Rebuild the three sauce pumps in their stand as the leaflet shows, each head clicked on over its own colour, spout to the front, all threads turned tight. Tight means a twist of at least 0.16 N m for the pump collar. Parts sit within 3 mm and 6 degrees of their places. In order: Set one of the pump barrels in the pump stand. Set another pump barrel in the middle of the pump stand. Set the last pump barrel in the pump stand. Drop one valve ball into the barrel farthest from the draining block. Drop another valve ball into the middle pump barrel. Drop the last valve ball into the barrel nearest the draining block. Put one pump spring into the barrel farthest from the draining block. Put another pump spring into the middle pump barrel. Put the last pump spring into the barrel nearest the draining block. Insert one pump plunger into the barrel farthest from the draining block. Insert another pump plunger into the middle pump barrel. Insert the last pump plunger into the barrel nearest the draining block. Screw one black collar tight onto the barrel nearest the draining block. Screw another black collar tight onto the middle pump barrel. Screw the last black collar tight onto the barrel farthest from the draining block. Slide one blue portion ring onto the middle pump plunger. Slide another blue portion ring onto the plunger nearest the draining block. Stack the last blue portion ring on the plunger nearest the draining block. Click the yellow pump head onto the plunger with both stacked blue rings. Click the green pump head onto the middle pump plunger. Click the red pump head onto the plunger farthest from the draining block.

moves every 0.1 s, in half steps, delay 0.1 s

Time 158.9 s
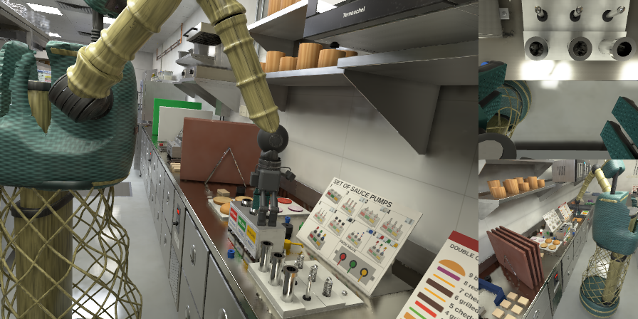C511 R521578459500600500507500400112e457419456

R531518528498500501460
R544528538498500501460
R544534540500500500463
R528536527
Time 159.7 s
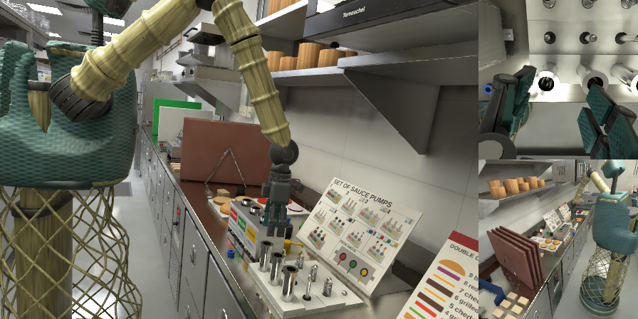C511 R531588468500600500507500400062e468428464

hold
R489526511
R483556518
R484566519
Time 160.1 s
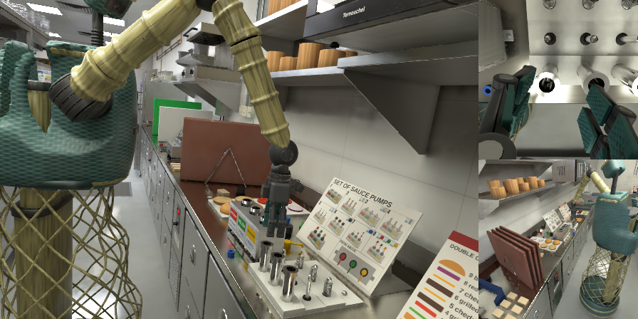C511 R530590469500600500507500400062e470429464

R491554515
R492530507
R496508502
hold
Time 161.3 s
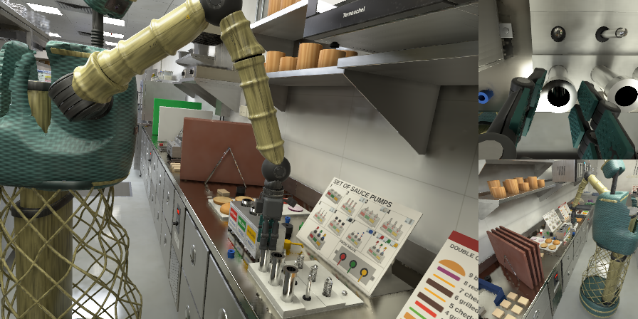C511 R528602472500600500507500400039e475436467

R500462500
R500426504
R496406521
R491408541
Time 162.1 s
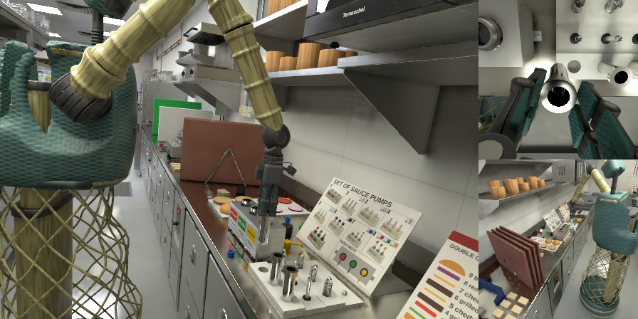C511 R526577484500600499507499400039e462418474

R483456597e477470561
R487460600e477474561
R487462600e477476561
R483464597e476480559
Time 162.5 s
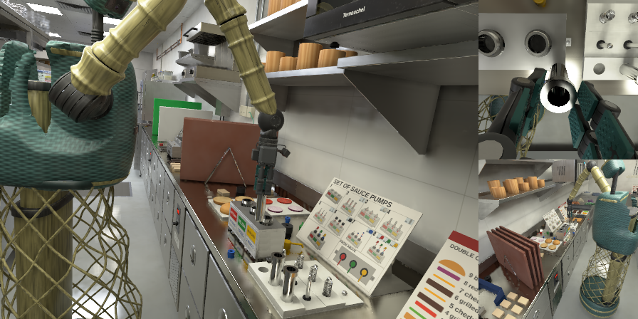C511 R523567505500600499507499400039e456411488

R484462599e476480557
R484462599e476484557
R487464600e476486557
R487468600e478488557
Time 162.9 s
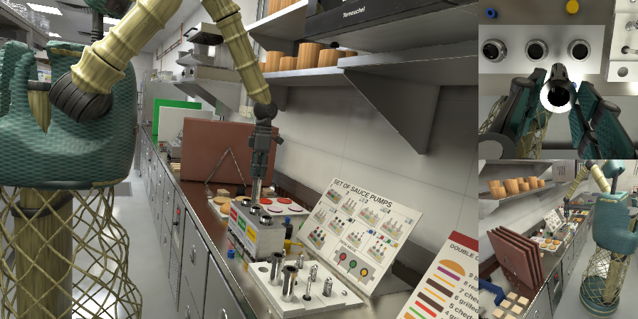C511 R519559526500600499507499400039e451406501

R485470601e478492558
R485472601e478494558
R485484597e486502555
R488500582e494508550
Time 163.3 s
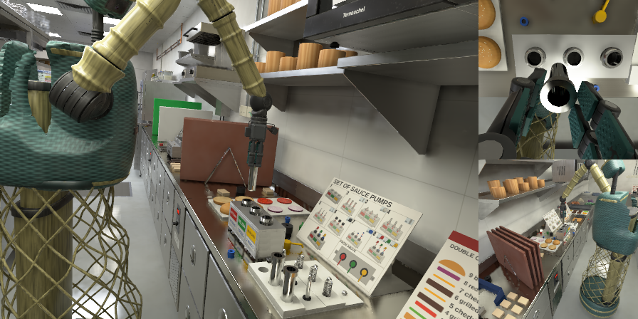C511 R516553548500600499507499400039e446404515

R494516550e507514534
R499524518e513514516
R500516500e510508503
Re504502498
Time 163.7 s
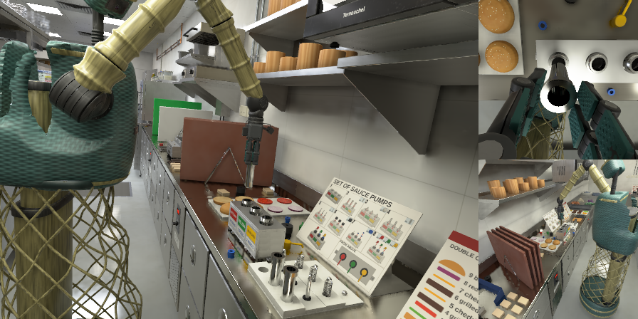C511 R515555561500600499507499400039e446407523

hold
hold
R498516501
R500536500
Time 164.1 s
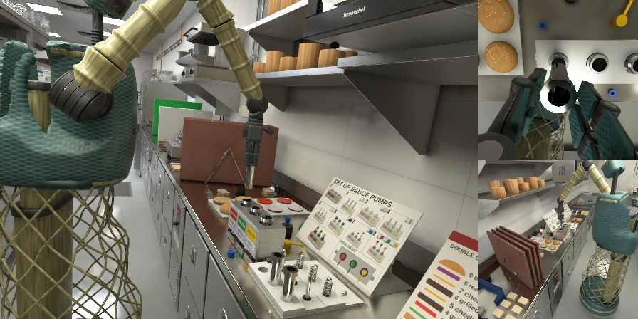C511 R514556560500600500507500400039e447407523

R500544500
R500542500
R497534499
R497528499
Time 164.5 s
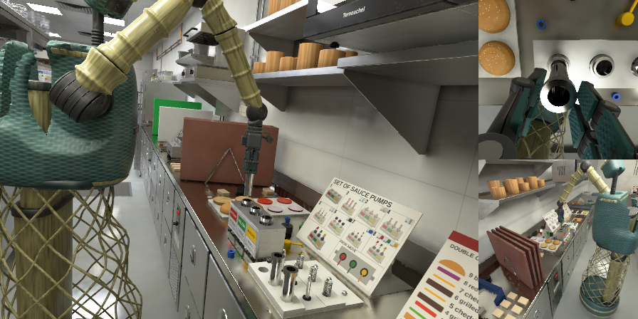C511 R515565560500600500507500400039e451411525

R498526501
R498530501
R500548500
R500570500
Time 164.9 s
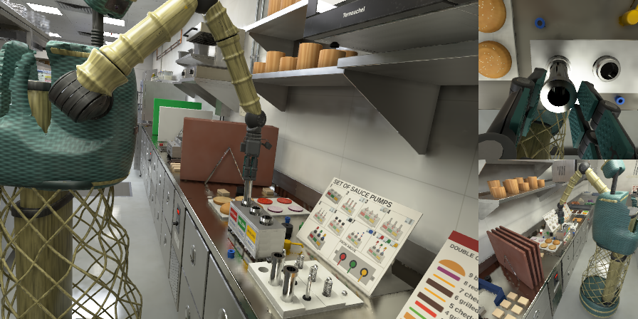C511 R514572560500600500507500400039e455415528

R501580502
R501576502
R500558500
R498534501500500500517
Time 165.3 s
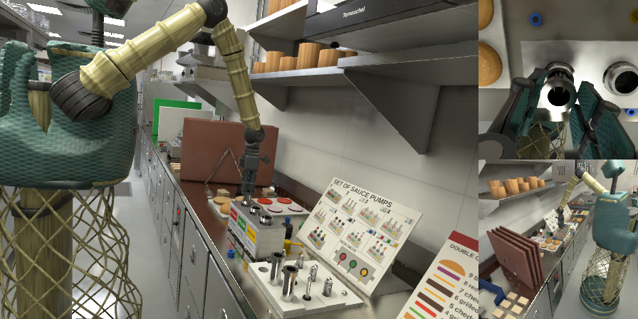C511 R515589560500600500507500400039e464426532

R498514501
hold
hold
hold
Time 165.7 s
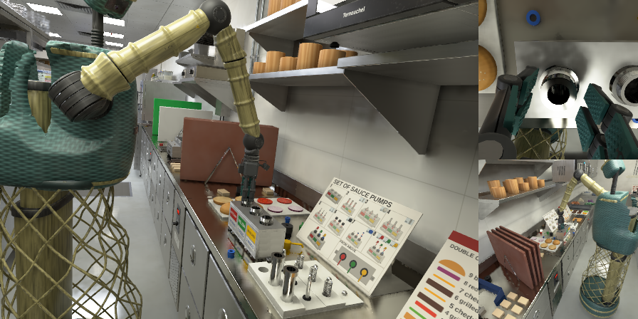C511 R515593560500600500507500400056e466430534

hold
R501474482
R506452461500502500500
R513454432502512499500
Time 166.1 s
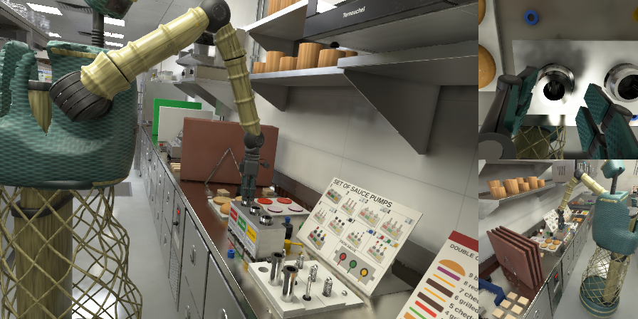C511 R515590558500600499507499400056e465428532

R518476406500522500500
R524492393500530500500
R524498395500536500503
R523498396498540501500
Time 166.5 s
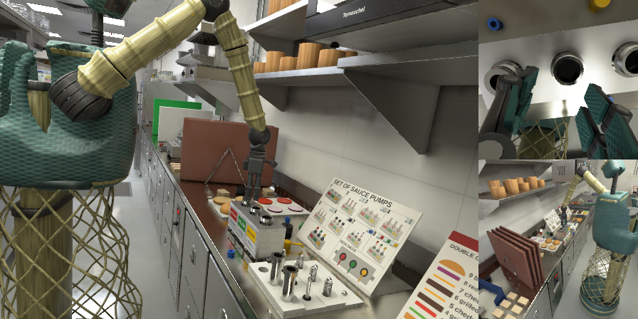C511 R519585538500600500488500401056e465422520

R519500397498542501500
R520502399498546501500
R519506404500546500500
R519506404500544500500
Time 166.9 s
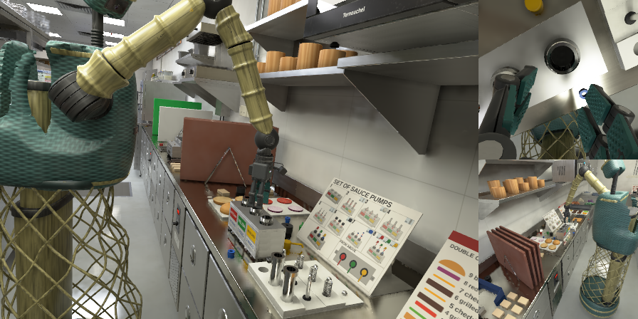C511 R524585516500600500457500410059e467422509

R519506402498544501500
R519504402497544499503
R518506400497544499500
R518508396498542501500
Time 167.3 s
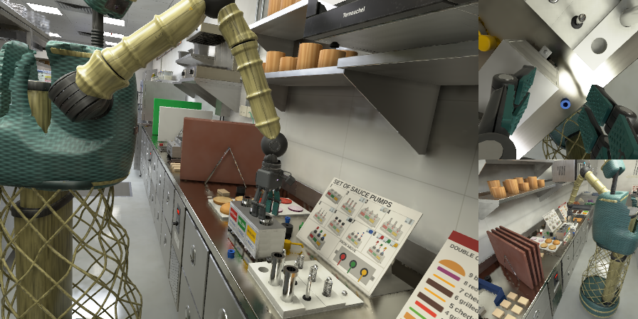C511 R528587494500600500430500429062e469424499

R517510394498540501500e512518445
R517514394499536498500e514520443
R516518396499530498500e517524446
R518526400498518501500e519532441
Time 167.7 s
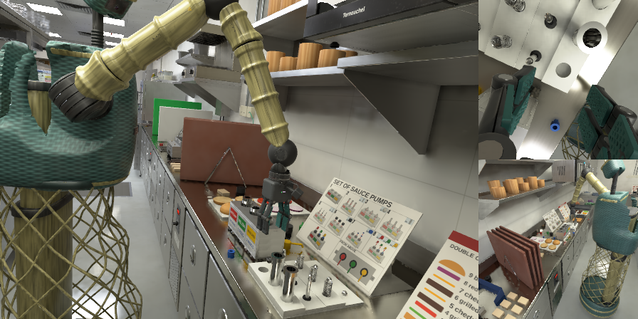C511 R531589471500600501412500452062e472428487

R515536410498508501500e521540440
R508548441e522542459
R505550474e524538479
R499532498e516526491
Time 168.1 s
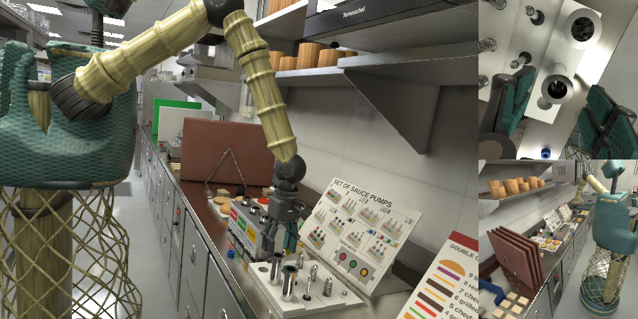C511 R534598454499600500409499458062e477436475

R500508504e504506500
Re500500504
hold
R501500502
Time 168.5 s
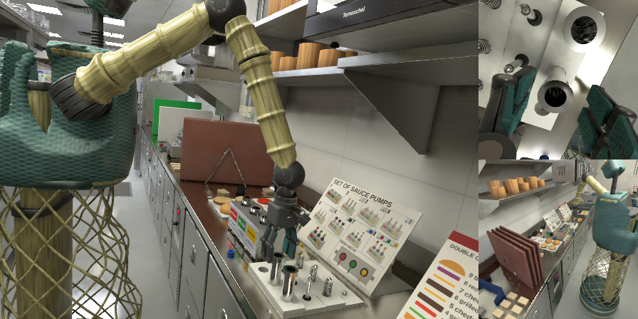C511 R534601454500600500409500458062e479439474

R502502504
R502504506500500500466
hold
R499500503
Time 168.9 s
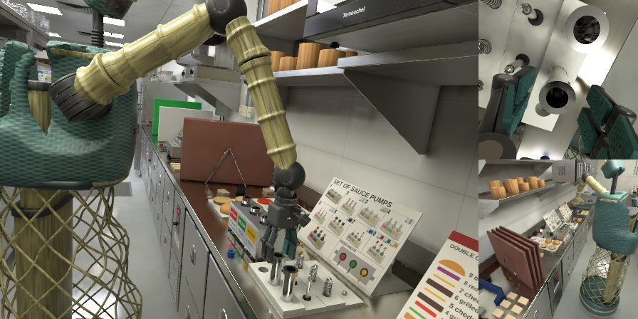C511 R535602455500600500409500458056e479439475

hold
hold
hold
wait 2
R500464500
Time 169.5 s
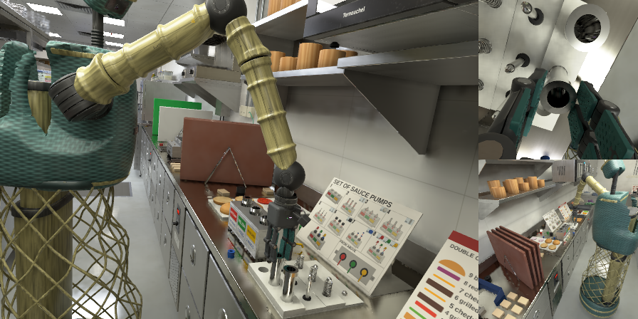C511 R535601455500600500409500458038e479439475

R499426503
R493404516
R486404534
R481416555
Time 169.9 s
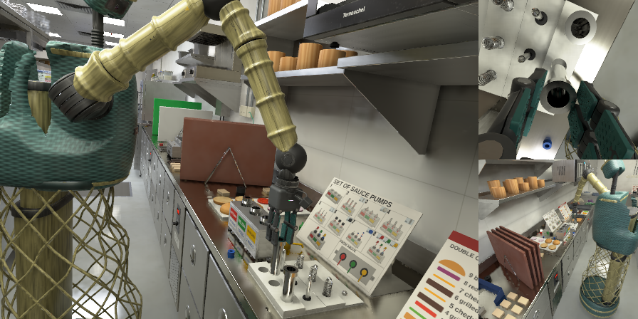C511 R534587457500600500409500458038e473430477

R475430571
R471436578500500500500
R469436579
R474446569
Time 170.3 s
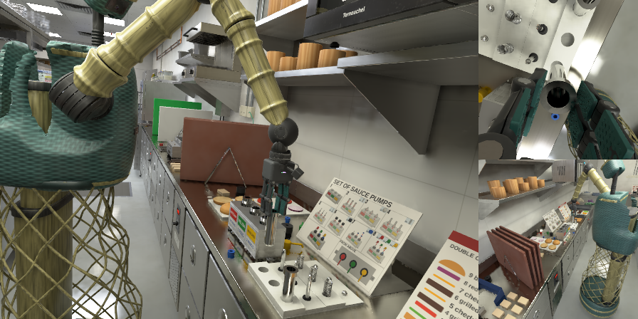C511 R528572472500600500409500458038e463417489

R479458554
R490478530
hold
hold
